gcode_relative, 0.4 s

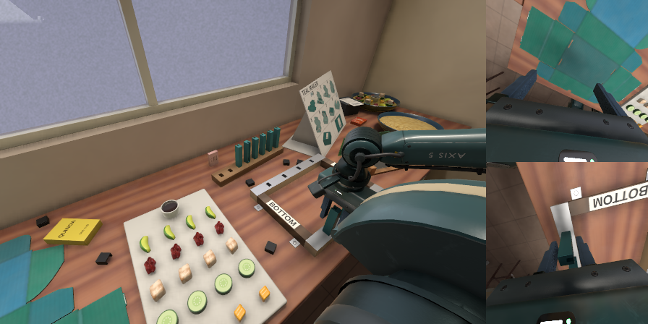R 223 -419 81, 0 0 -100, 100 -1 0, 35. L 341 417 216, 0 0 -100, 30 -95 0, 110. Base. Camera 100 -53 489, 65 -48 -59, -60 -80 0

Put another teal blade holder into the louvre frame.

T1 G91 G1 X-0.3 Y0.4 Z12.6 A0.1 B0.1 C0.0 S34.8
